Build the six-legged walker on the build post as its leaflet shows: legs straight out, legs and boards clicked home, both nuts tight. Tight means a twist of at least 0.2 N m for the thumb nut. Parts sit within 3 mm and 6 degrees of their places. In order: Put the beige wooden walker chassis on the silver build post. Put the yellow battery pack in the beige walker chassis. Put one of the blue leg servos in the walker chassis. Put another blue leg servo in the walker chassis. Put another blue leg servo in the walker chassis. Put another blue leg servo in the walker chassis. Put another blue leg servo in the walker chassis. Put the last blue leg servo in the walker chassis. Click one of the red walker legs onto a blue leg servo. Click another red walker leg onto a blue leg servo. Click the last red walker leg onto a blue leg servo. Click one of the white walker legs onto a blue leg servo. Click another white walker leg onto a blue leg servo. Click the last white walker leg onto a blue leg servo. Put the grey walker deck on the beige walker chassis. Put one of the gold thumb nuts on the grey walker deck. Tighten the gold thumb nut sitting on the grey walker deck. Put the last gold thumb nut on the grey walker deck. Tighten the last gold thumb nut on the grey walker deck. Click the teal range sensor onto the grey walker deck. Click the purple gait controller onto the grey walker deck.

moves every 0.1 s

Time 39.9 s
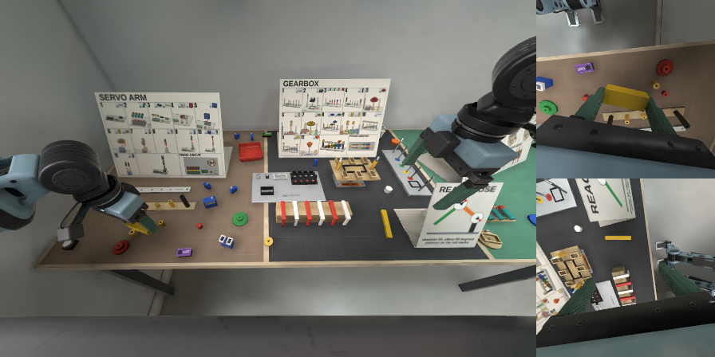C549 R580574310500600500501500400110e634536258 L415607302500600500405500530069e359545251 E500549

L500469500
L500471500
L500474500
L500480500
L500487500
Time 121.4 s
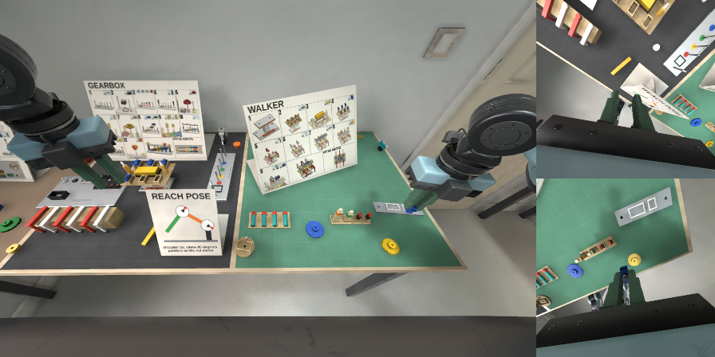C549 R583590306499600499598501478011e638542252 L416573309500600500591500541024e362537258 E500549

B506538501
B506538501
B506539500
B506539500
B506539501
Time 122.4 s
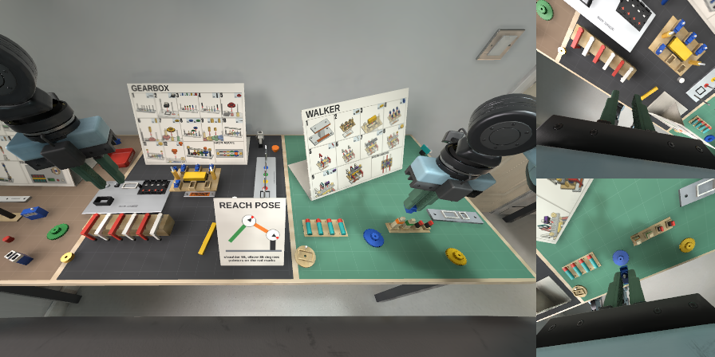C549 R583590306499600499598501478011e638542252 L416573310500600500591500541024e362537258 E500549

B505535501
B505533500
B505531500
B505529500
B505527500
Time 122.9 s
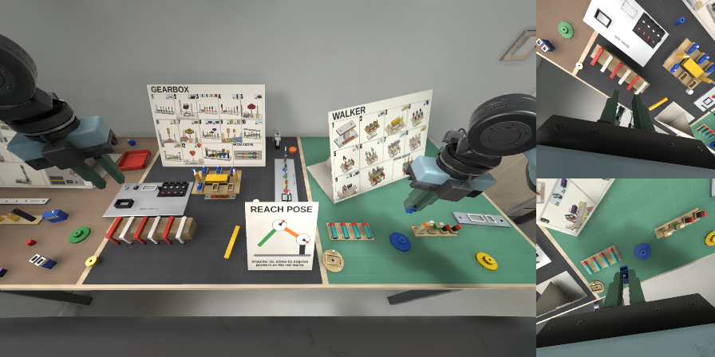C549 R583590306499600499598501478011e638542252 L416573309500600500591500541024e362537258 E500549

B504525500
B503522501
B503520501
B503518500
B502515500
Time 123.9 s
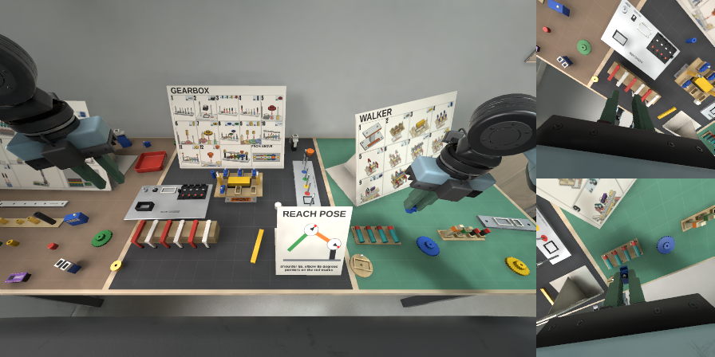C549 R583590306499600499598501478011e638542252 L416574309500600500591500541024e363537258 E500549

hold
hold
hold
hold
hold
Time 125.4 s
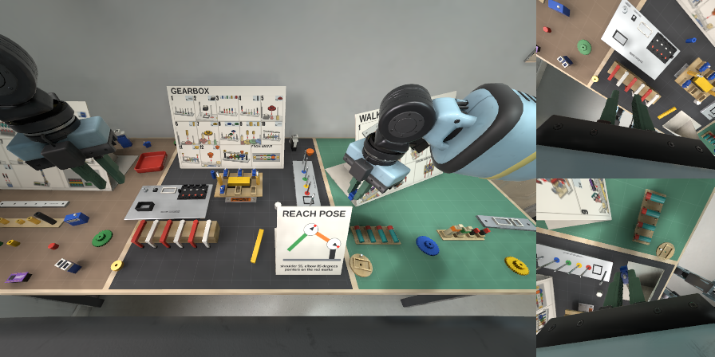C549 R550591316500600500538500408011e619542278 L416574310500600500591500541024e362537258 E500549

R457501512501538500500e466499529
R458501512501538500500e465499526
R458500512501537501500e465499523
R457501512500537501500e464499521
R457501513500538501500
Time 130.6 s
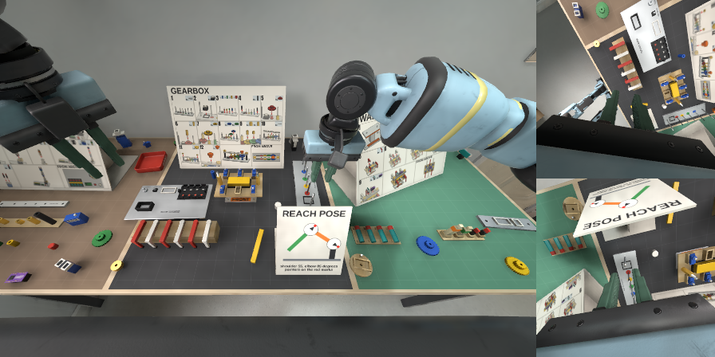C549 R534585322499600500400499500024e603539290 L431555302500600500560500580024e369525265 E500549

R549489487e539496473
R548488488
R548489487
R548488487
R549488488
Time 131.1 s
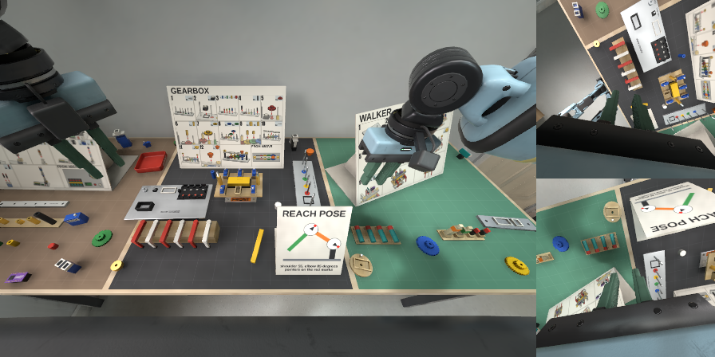C549 R561578315499600500400499500024e624538273 L431555302500600500560500580024e369525265 E500549

R546489488
R542490488
R531493491
R520495495
R510498498
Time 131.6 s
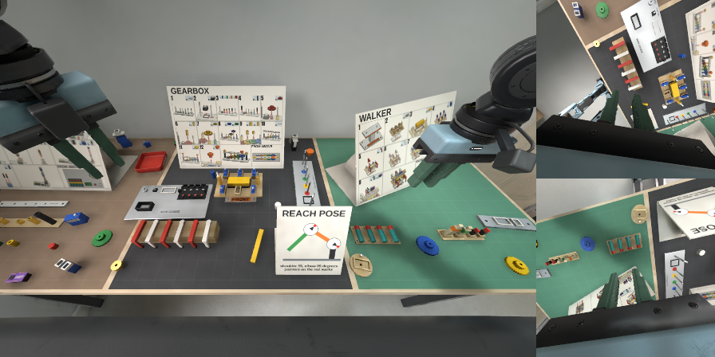C549 R579574310499600500400499500024e634538258 L431555302500600500560500580024e369525265 E500549

hold
hold
hold
B500501501
B502503505
B504506510
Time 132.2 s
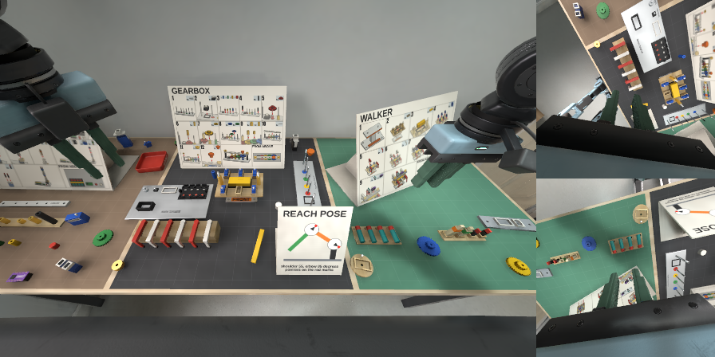C549 R581574310499600500400499500024e634538258 L431555302499600500560500580024e369525266 E500549

B506510514
B508514519
B511518524
B512521529
B513524533
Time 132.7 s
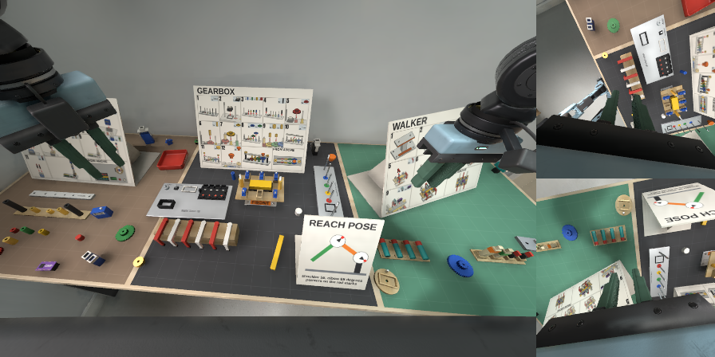C549 R581574310499600500400499500024e634538258 L431555302499600500560500580024e369525265 E500549

B515527537
R499499500 B516529540
B517531543
B519533546
B520535549
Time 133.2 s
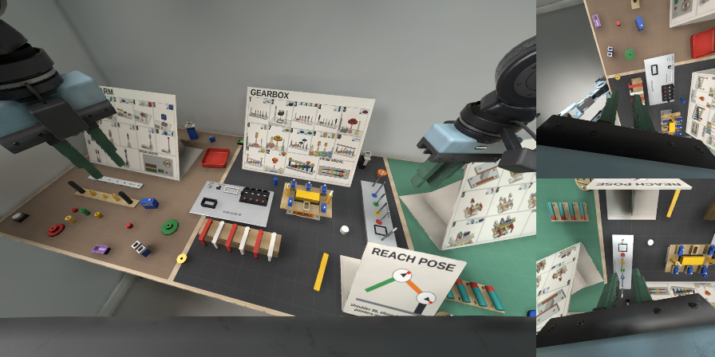C549 R581573310499600500400499500024e634538258 L431555302499600500560500580024e369525265 E500549

B520537551
B520538552
L499500499 B521539553
B521539554
B521539554
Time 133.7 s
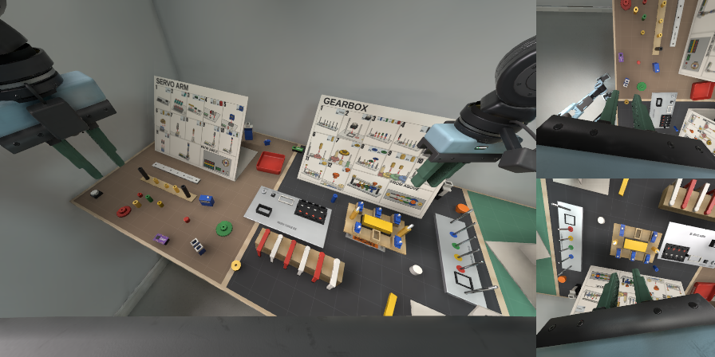C549 R581573310499600500400499500024e634538258 L431555302500600500560500580024e369525265 E500549

B521539553
B521539553
B520537552
B520536550
B519534547
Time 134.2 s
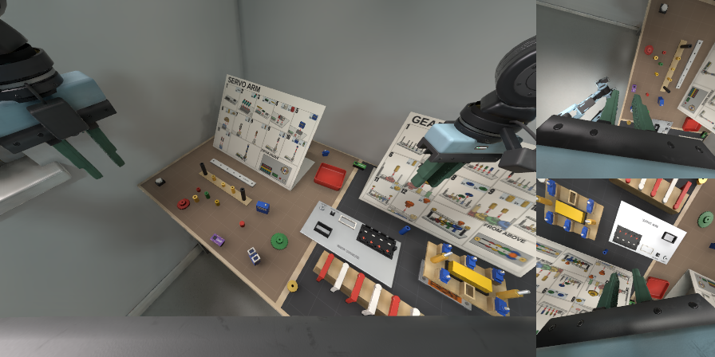C549 R581573310499600499400499500024e635538258 L431555302500600500560500580024e369525265 E500549

B518533545
B517531542
B515528539
B514525535
B513522531
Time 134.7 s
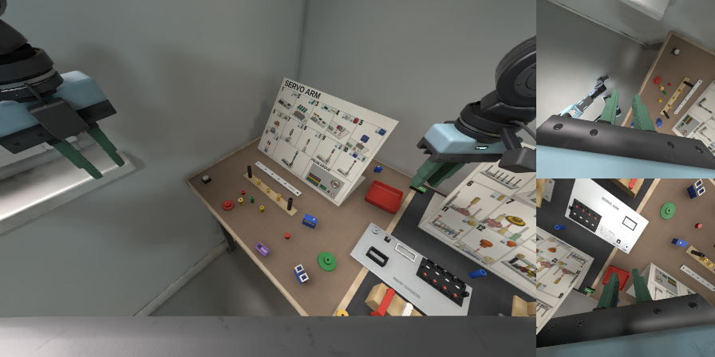C549 R581573309500600499400500500024e633538260 L431555302500600500560500580024e367525264 E500549

B511519526
B509515522
B507512517
B505509513
B503505508
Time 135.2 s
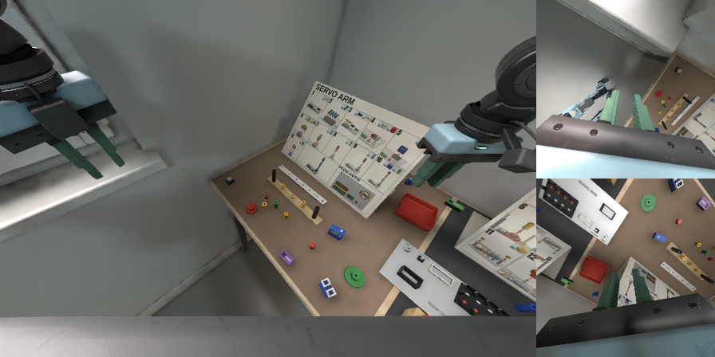C549 R581573310500600500400500500024e635538258 L431555302500600500560500580024e369525265 E500549

hold
hold
hold
hold
hold
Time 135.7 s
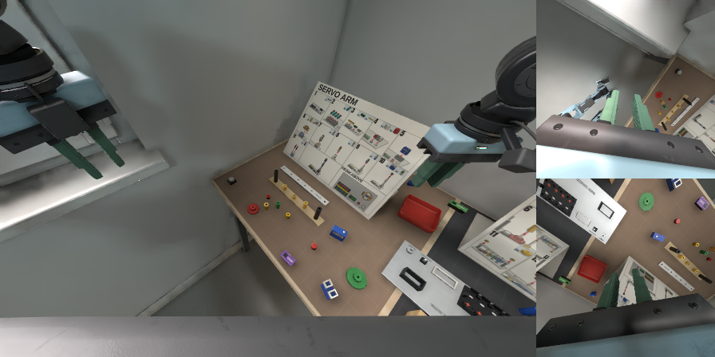C549 R581573310499600500400499500024e634538258 L431555302499600500560500580024e369525265 E500549

R500501500 L500501500
R500508500e499519504 L501507500e502522509
R500517500499500500500e497538509 L500517501499500500500e505544517
R500523500e497546509 L499524501e504546515
R500523501e497545508 L500523501e501533507
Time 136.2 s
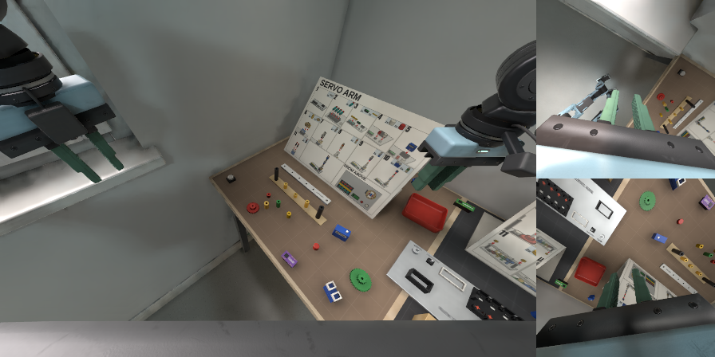C549 R581574307499600499400499500024e634545258 L431555300500600499560501580024e370533268 E500549

R500522500e496543508 L500521499e500525504
R500516499e496535507 L500516499e500520503
R500508500501500500500e498520504 L500509499501500500500e499511501
hold
hold
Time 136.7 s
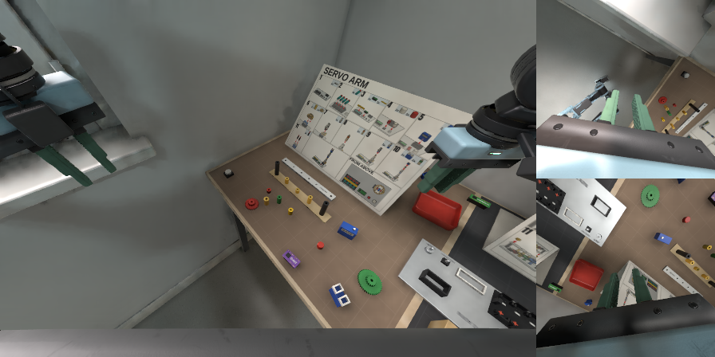C549 R581572305499600500400499500024e632551258 L431553297499600501560500580024e370533266 E500549

L500500500
hold
hold
R509503498499496500500e506495491
R520505498499491500500e511490482
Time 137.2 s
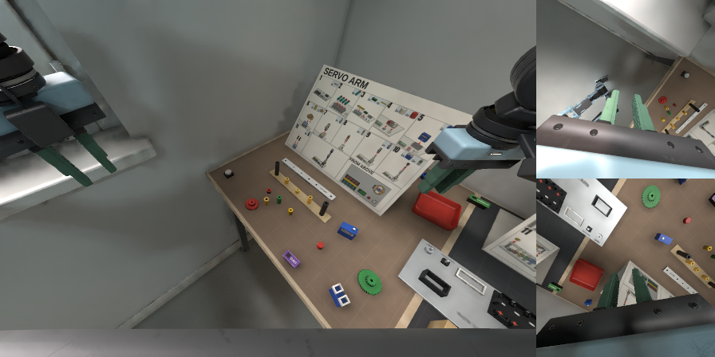C549 R582573305499600499400499497024e634550257 L431553297500600500560500580024e370533266 E500549

R527507503500484500500e512488479
R529510510500477500500e508492485
R529511514500475500500e505498490
R528511514500475499500e503501493
R527510512500476499500e502500495
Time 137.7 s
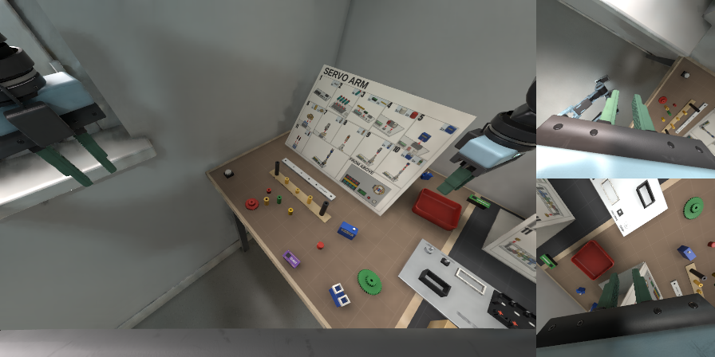C549 R598578310500600499409499458024e638547249 L431553297499600500560500580024e370533266 E500549

R526509512500477500500
R524508512501478500500
R523508511501479500500
R522509510500480500500
R522509510500480499500
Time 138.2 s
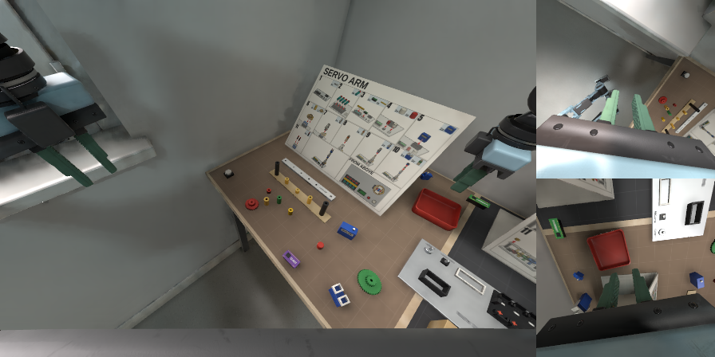C549 R611583316499600499434499425024e638548247 L431554297499600500560500580024e370533267 E500549

R523508510500479499500
R523508511500479500500
R523509512500480500500
R523509513500480500500
R522508515500480500500
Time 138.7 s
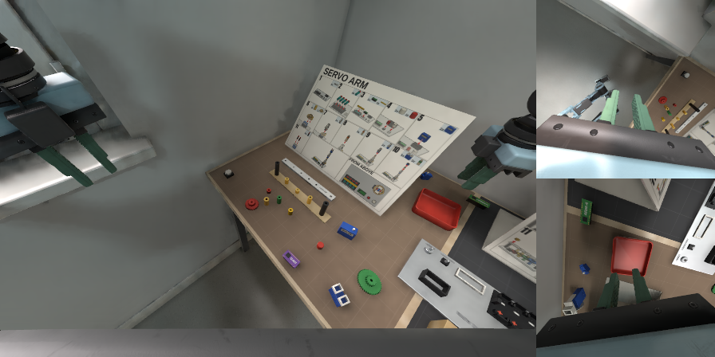C549 R624587323500600499467499406024e637549249 L431554297499600500560500580024e370533267 E500549

R520507517500481500500
R515505521501486499500
R509503525501492499500
R504502527500496500500
R501501528
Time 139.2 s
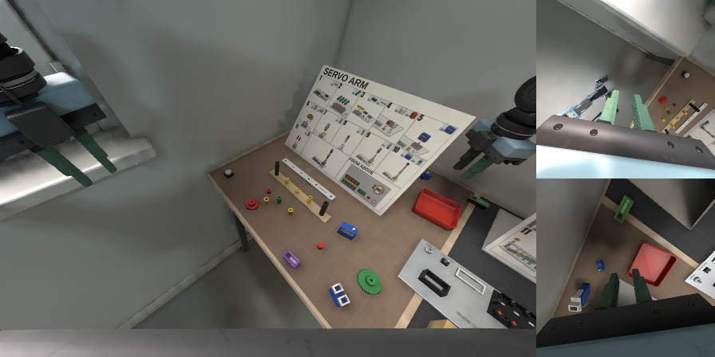C549 R631590335499600499489499401024e632550260 L431554297499600500560500580024e370533267 E500549

R500500528
R500500526
R500502520
R500504515
R500506511
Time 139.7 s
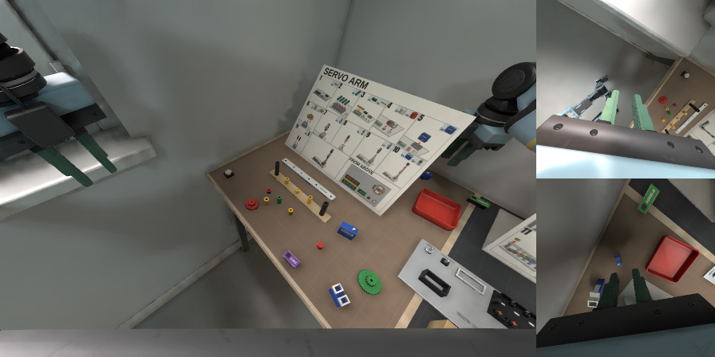C549 R631591347499600499489499401024e622549272 L431554297499600500560500580024e370533267 E500549

R500507509500500499500
R500509506
R500510504
R500510502
R500509501
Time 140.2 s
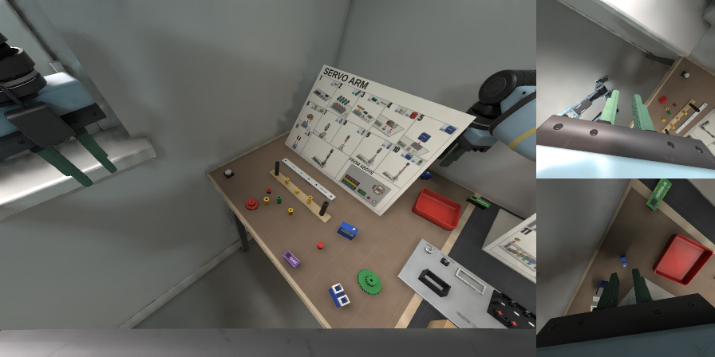C549 R631596350500600499489499401024e619550275 L431554297499600500560500580024e370533267 E500549

R500507500
R500506500e502498497
Re501498500
hold
hold
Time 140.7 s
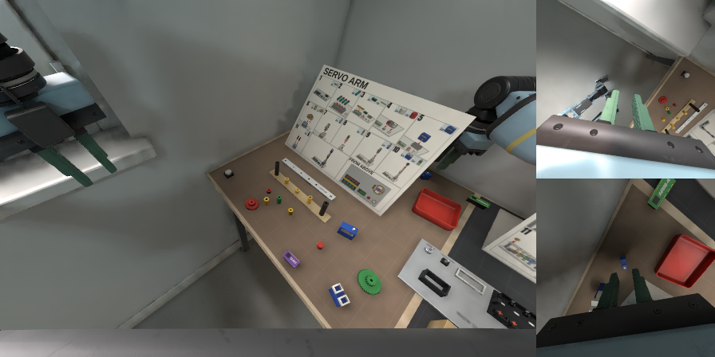C549 R631598351500600499489499401024e619551275 L431554297499600500560500580024e370533267 E500549

hold
R501505500
R501511501501500500500
R501518501501501501500
R502522501501501501500
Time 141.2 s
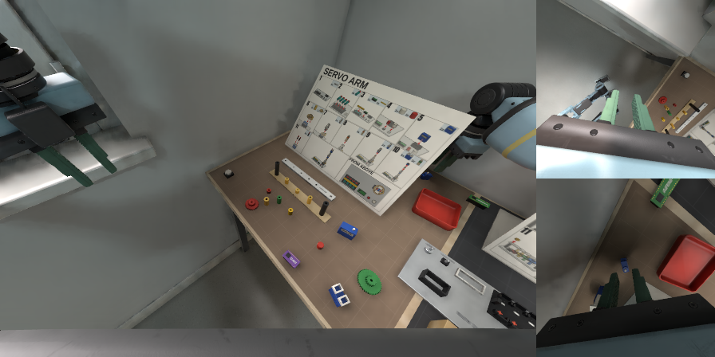C549 R631603351500600500488500401024e619553275 L431554297499600500560500580024e370533267 E500549

R501522501501501500500
R501520500
R501514500
R500509500
hold
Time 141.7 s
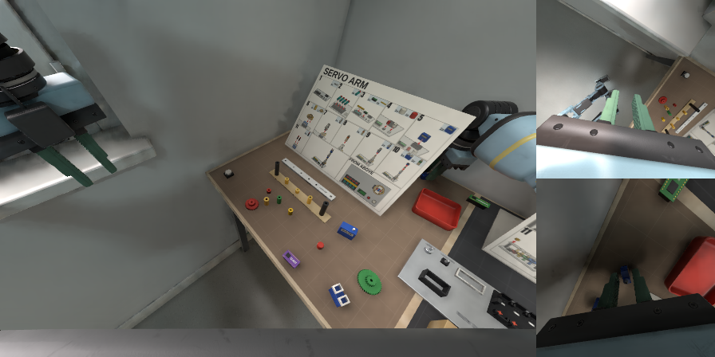C549 R632612351499600501488501401024e618557275 L431554297499600500560500580024e370533267 E500549

hold
hold
hold
hold
R500500500500500500476
hold
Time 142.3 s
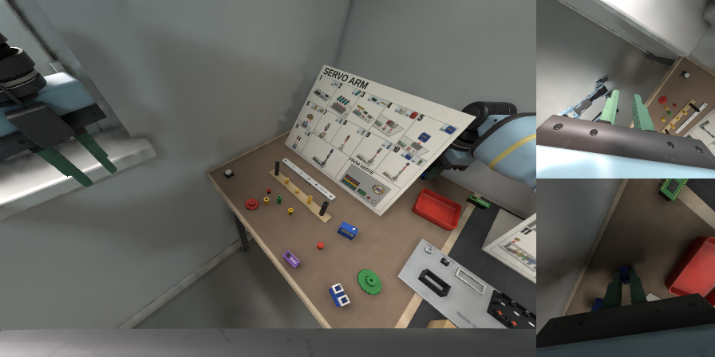C549 R632612351500600501488501401012e618557275 L431554297499600500560500580024e370533267 E500549

hold
hold
R500498500 L496501502
R500495500e500500500 L490504506e494497491
R500489500e502494499 L481507510e489494484
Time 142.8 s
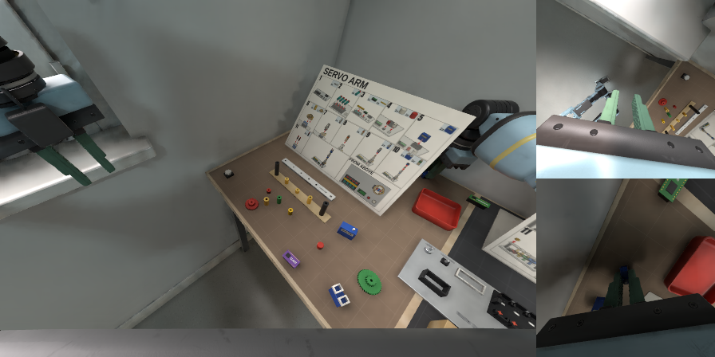C549 R632611351499600501488501401011e618557275 L428555299499600500560500580024e369532265 E500549

R499483499 L471509515e487494479
R498477498 L470510516e488495480
R496475498 L477508512500500499500e492498486
R497474498 L487505507
R498474498 L495502503
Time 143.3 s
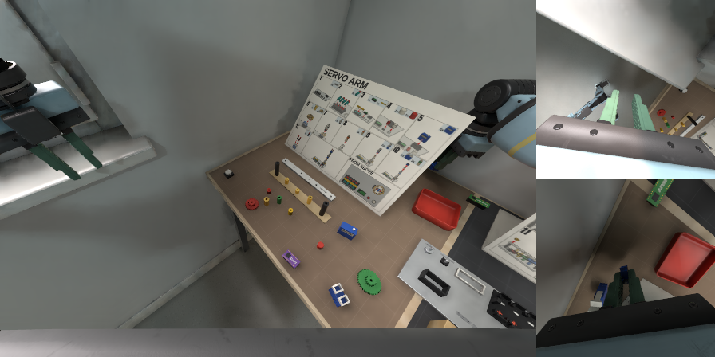C549 R630598350500600501488501401011e621552273 L416559305501600500560500580024e363531257 E500549

R498474499 L499500501
R498474499
R499474500
R499474500
R499474500
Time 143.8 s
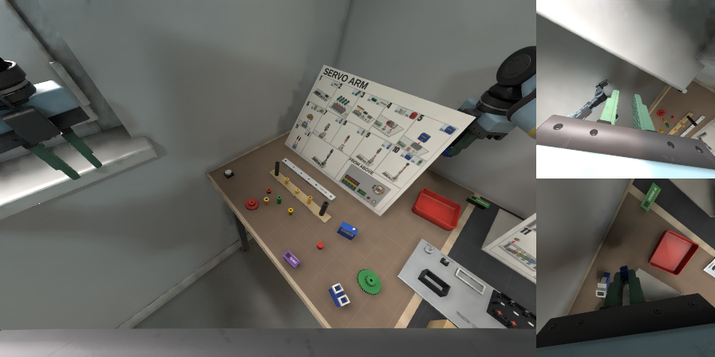C549 R630583350500600501488501401011e621546274 L416559305500600500560500580024e363531256 E500549

R499474500
R499474500
R500474499
R500474500
R499474500
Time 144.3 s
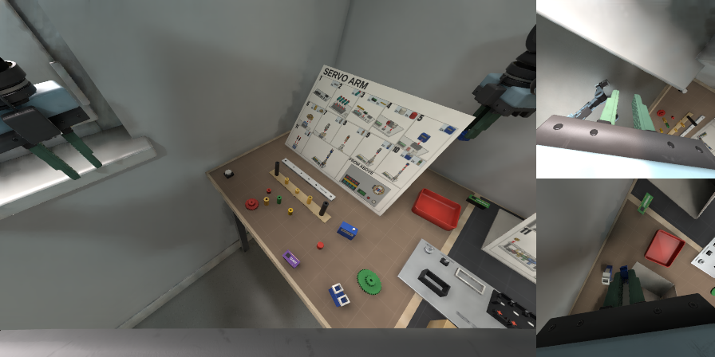C549 R629569350499600501488501401011e618539276 L416559305500600500560500580024e363531257 E500549

R499474500
R499474500
R499473499
R499473499
R499474500
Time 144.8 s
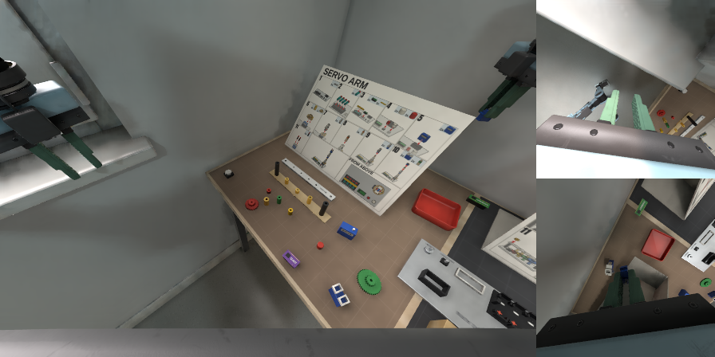C549 R629554349500600501488501401011e614530279 L416559305500600500560500580024e363531257 E500549

R499474500
R500474500e487474505
R500474500e485471503
R497474498501501500500e489475501
R493477494e501482494
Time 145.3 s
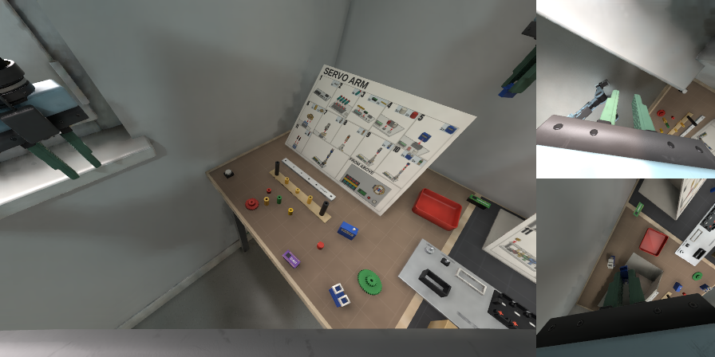C549 R628539348500600501487501401011e607517281 L416559305500600500560500580024e363531256 E500549

R489484489500502500500e515489485
R484491485e524496478
R480497482500502501500e526501478
R476499479500503501500e524501478
R469499473500504501500e524503476
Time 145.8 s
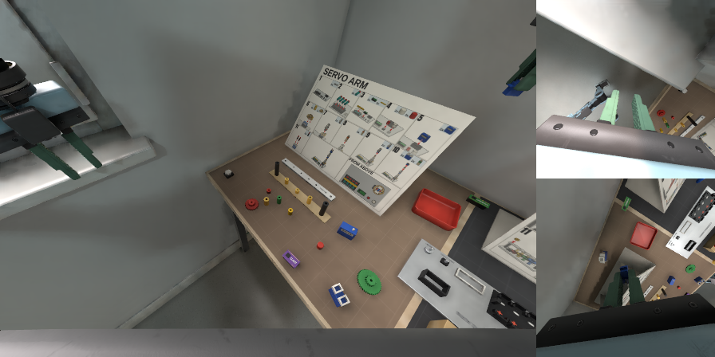C549 R617536339500600502483502401011e619515270 L416559305500600500560500580024e363531256 E500549

R464501468500504501500e522504477
R463504466500504501500
R465510467499505501500
R466518469499505501500
R467525471500504501500
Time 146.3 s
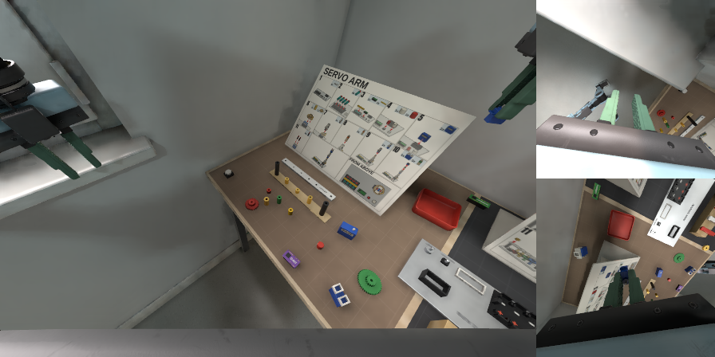C549 R598542321500600501475501403011e629519259 L416559305500600500560500580024e363531256 E500549

R468528472500504501500
R470529472500505501500e510509487
R471529473500504501500
R475525477500503501500
R482518484500503500500
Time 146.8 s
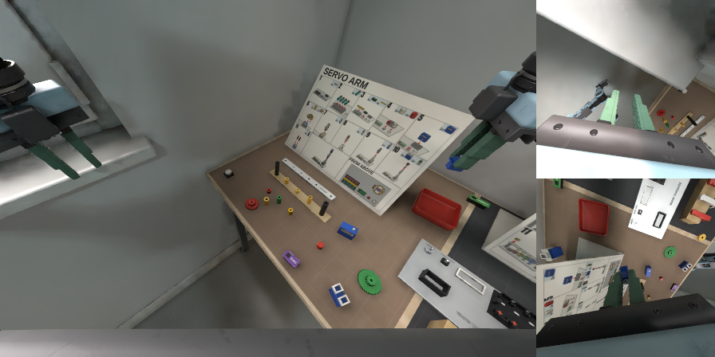C549 R583557306500600501468501405011e634524253 L416559305500600500560500580024e363531257 E500549

R489510491
R495504496
R499501499500500501500
R500500500
hold
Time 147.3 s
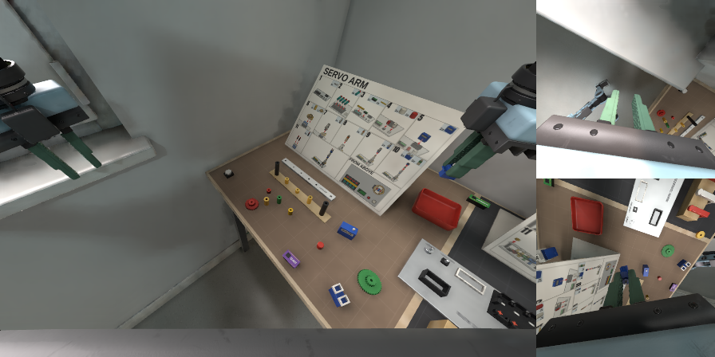C549 R581559305499600501466501406011e634525253 L416559305500600500560500580024e363531257 E500549

R500498500 L500498500
R499492500e499508507 L500492500e503506506
R499483500e498510512 L500483500e504506510
R500478501e496507511 L500478500e505494505
R500476500e494504511 L500475500e504483502
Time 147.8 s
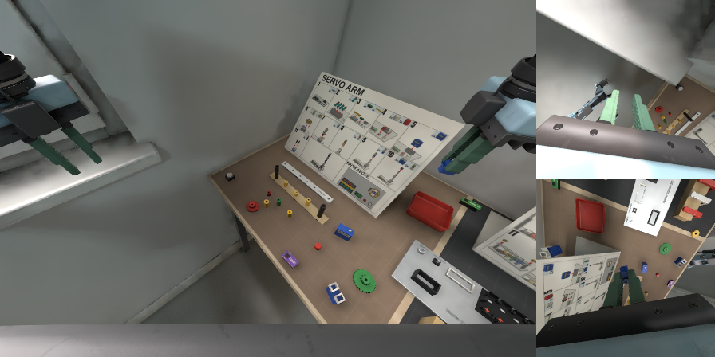C549 R581557307499600502466501406011e633535258 L416557307500600500560500580024e365538261 E500549

R500478499e495496507 L500477499e502479499
R500484500e498488500 L500484500e501481497
Re500490498 Le501490498
R500500501 L500501501
hold
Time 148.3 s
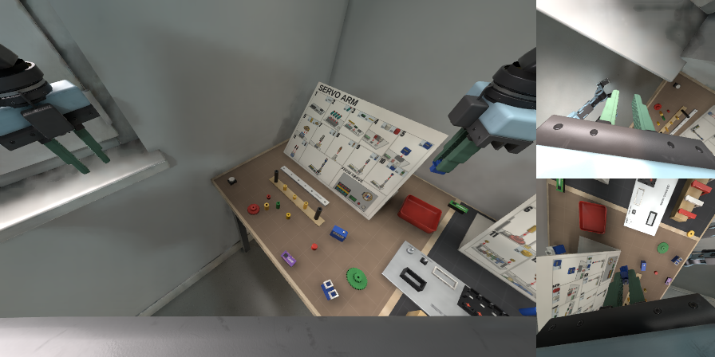C549 R581560310500600501466501406011e632540263 L416561310500600500560500580024e365539263 E500549

L500499500500500500500
hold
hold
B499500496
B497499488
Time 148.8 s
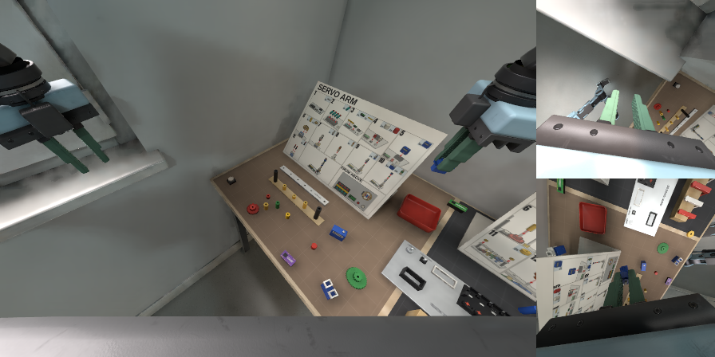C549 R581560310500600501466501406011e632540263 L416560310500600500560500580024e365539263 E500549

B494499478
B491499467
B488498457
B486498449
B484498442
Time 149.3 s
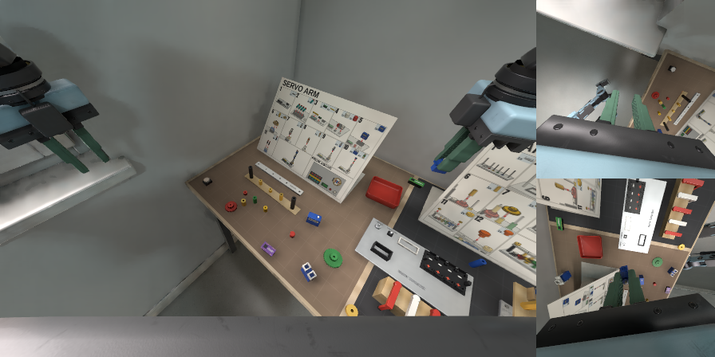C549 R581560310500600501466501406011e630540266 L416560310500600500560500580024e364539261 E500549

B482498435
B481498429
B480498425
B479498423
B479498422
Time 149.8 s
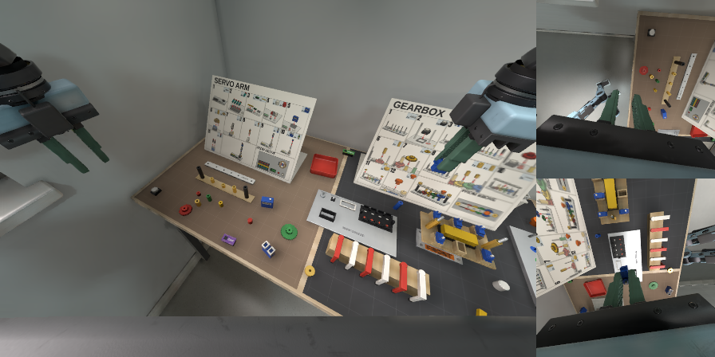C549 R581560310500600502466501406011e632540262 L416560310500600499560500580024e365539263 E500549

B479498423
B480498425
B481498428
B482498432
B484498439
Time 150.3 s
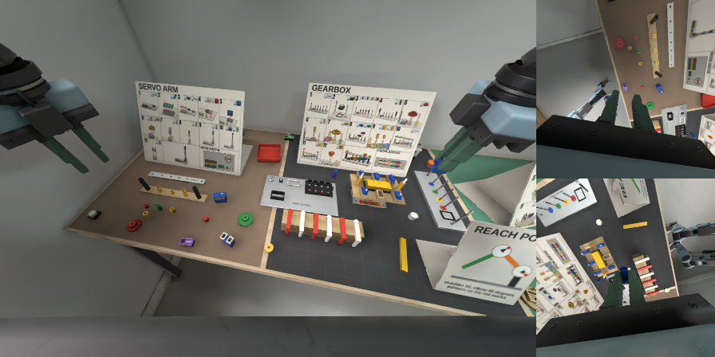C549 R581560310500600502467501406011e630540267 L416560310500600499560500580024e364539261 E500549

B486498446
B488498455
B490498464
B493499474
B496499484
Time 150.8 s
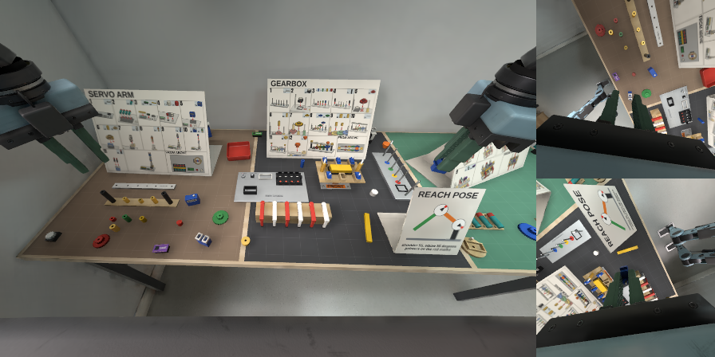C549 R581560310500600502467501406011e631540264 L416560310500600500560500580024e365539263 E500549

hold
L500500501
hold
hold
hold
